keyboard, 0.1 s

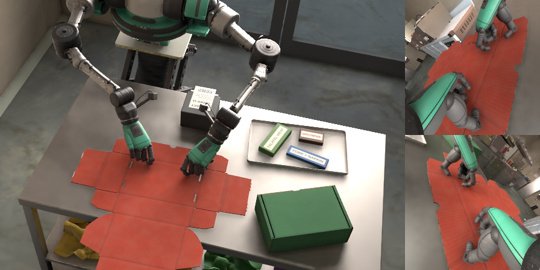R -122 1473 1265, 1 100 -2, 51 -2 -86, 31, tips 15 17 108, 15 83 110, 6 44 75, -10 40 66, -21 39 59. L 58 1473 1215, 0 100 -1, 78 0 63, 32, tips 14 -14 109, 16 -79 109, 6 -43 74, -10 -40 66, -21 -39 60. Base. Camera 1474, 4 73 68, 100 -5 0

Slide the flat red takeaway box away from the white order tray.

R> a13 w7 z4 thumb 0 -1 0 L> a13 w7 z2
